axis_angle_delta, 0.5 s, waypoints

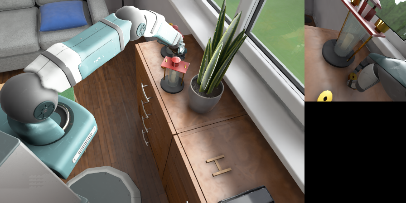R 773 -187 16, -6 9 -99, 92 -38 -10, 10, tips 16 29 124, 15 64 125, 7 44 70. Base. Camera -89 -353 810, 56 20 -80, 37 -93 3

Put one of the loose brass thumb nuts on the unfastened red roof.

position: 0.1 0.0 1.9; rotation: 0.80 0.40 0.45 0.1; gripper: 0.0; thumb: 0.0 1.0 -0.2; index: 0.2 -0.9 -0.2; middle: 0.0 0.0 -0.5
base: 0.0 0.0 0.0
